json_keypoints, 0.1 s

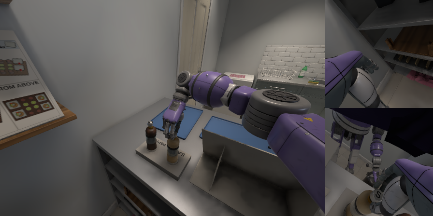R 510 -95 1097, 0 2 -100, -75 66 1, 30, tips 15 24 124, 24 69 125, 7 70 126, -10 40 66. L 303 200 654, 0 -1 -100, -96 -30 0, 96, tips 15 12 123, 21 -106 124, 4 -106 125, -13 -107 122. Base. Head -6 29. Camera 131 -9 1429, 87 -9 -48, -10 -100 0
{"right": {"points": [509.8, -96.9, 1217.5, 529.2, -111.5, 1097.3, 491.5, -78.3, 1097.7], "thumb": [15.0, 24.3, 124.0], "index": [24.1, 69.4, 124.9], "middle": [6.6, 69.8, 125.6], "ring": [-9.8, 40.3, 66.0]}, "left": {"points": [303.4, 200.3, 774.0, 248.1, 182.5, 654.1, 358.9, 216.8, 654.0], "thumb": [15.0, 12.0, 123.1], "index": [21.1, -105.7, 124.2], "middle": [4.0, -106.2, 125.3], "ring": [-12.5, -106.9, 121.6]}, "base": [0.0, 0.0, 0.000], "head": [-0.099, 0.498]}

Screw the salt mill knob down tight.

{"right": {"points": [510.3, -95.2, 1218.5, 533.3, -105.1, 1098.5, 487.2, -85.2, 1098.5], "thumb": [14.3, 24.4, 124.1], "index": [24.1, 68.6, 124.9], "ring": [-9.8, 40.2, 65.5]}, "left": {"points": [303.3, 200.3, 774.3, 248.1, 182.5, 654.4, 358.9, 216.7, 654.3], "index": [21.1, -105.6, 124.2]}, "base": [-0.2, 0.1, 0.000], "head": [-0.097, 0.496]}
